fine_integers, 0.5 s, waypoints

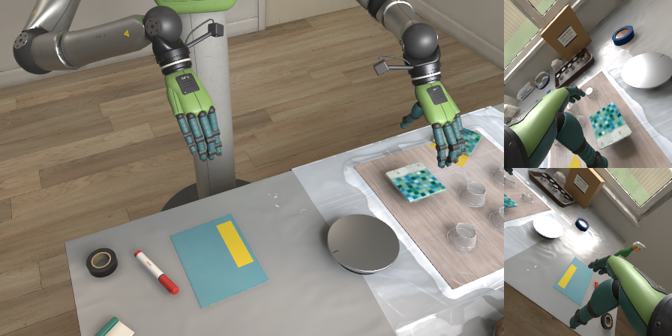R 542 0 980, 0 0 -100, 91 41 0, 96, tips 15 -12 123, 21 106 124, 4 106 125, -13 107 122, -28 104 102. L 537 477 903, 0 0 -100, -95 -30 0, 96, tips 15 23 117, 21 -116 118, 4 -117 119, -13 -117 116, -28 -114 95. Camera 1290 41 1598, -72 5 -69, 9 100 -2
54216,-35,98002,17090,26347,-12,9600,1492,-1201,12307,2112,10562,12425,394,10631,12533,-1256,10666,12164,-2811,10436,10223,53665,47674,90255,-25322,18581,-44,9600,1484,2319,11716,2091,-11591,11811,390,-11651,11893,-1259,-11650,11590,-2810,-11373,9539

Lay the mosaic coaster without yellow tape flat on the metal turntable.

54213,-37,98002,17099,26355,-1,9600,1492,-1200,12307,2112,10562,12425,393,10631,12533,-1256,10666,12164,-2812,10435,10223,55107,47560,86124,-25247,18589,-122,9600,1487,2264,11677,2091,-11534,11787,390,-11669,11951,-1267,-11732,11511,-2813,-11436,9500
